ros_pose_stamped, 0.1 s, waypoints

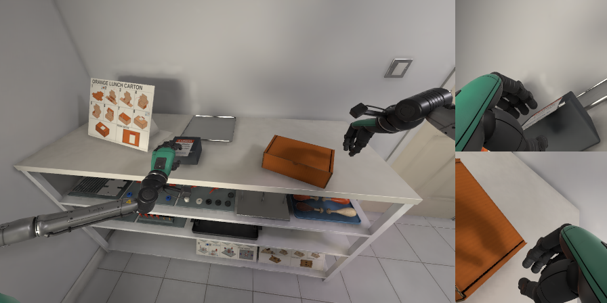R 607 -317 1044, 1 0 -100, 100 -1 1, 13, tips 15 33 124, 21 61 125, 4 62 125, -13 62 122, -28 64 109. L 581 279 978, 84 6 -54, -54 -5 -84, 38, tips 15 -20 125, 21 -74 125, 4 -74 126, -12 -74 122, -28 -76 109. Base. Head 9 33. Camera 119 13 1370, 79 12 -60, 15 -99 -1
right_pose: {position: {x: 0.6073, y: -0.3166, z: 1.0437}, orientation: {x: 0.710, y: 0.704, z: 0.002, w: 0.002}}
right_gripper: {position: 0.0134}
right_thumb: {thumb_x: 0.0148, thumb_y: 0.0329, thumb_z: 0.1240}
right_index: {index_x: 0.0205, index_y: 0.0610, index_z: 0.1252}
right_middle: {middle_x: 0.0039, middle_y: 0.0617, middle_z: 0.1249}
right_ring: {ring_x: -0.0128, ring_y: 0.0620, ring_z: 0.1218}
right_little: {little_x: -0.0278, little_y: 0.0637, little_z: 0.1090}
left_pose: {position: {x: 0.5812, y: 0.2791, z: 0.9775}, orientation: {x: -0.646, y: 0.594, z: -0.328, w: 0.349}}
left_gripper: {position: 0.0384}
left_thumb: {thumb_x: 0.0149, thumb_y: -0.0202, thumb_z: 0.1247}
left_index: {index_x: 0.0212, index_y: -0.0737, index_z: 0.1254}
left_middle: {middle_x: 0.0039, middle_y: -0.0735, middle_z: 0.1255}
left_ring: {ring_x: -0.0124, ring_y: -0.0743, ring_z: 0.1221}
left_little: {little_x: -0.0276, little_y: -0.0758, little_z: 0.1093}
base: {forward: 0.0000, left: 0.0000, turn_left: 0.000}
head: {pan: 0.150, tilt: 0.579}

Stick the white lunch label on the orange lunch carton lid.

right_pose: {position: {x: 0.6063, y: -0.3175, z: 1.0435}, orientation: {x: 0.707, y: 0.707, z: 0.000, w: 0.003}}
right_gripper: {position: 0.0135}
right_thumb: {thumb_x: 0.0147, thumb_y: 0.0327, thumb_z: 0.1241}
right_index: {index_x: 0.0215, index_y: 0.0608, index_z: 0.1246}
right_middle: {middle_x: 0.0039, middle_y: 0.0618, middle_z: 0.1249}
right_little: {little_x: -0.0277, little_y: 0.0635, little_z: 0.1091}
left_pose: {position: {x: 0.5853, y: 0.2797, z: 0.9772}, orientation: {x: -0.652, y: 0.592, z: -0.324, w: 0.347}}
left_gripper: {position: 0.0383}
left_thumb: {thumb_x: 0.0149, thumb_y: -0.0211, thumb_z: 0.1237}
left_index: {index_x: 0.0212, index_y: -0.0733, index_z: 0.1246}
left_ring: {ring_x: -0.0124, ring_y: -0.0742, ring_z: 0.1221}
left_little: {little_x: -0.0277, little_y: -0.0756, little_z: 0.1093}
base: {forward: 0.0002, left: 0.0003, turn_left: 0.000}
head: {pan: 0.153, tilt: 0.579}
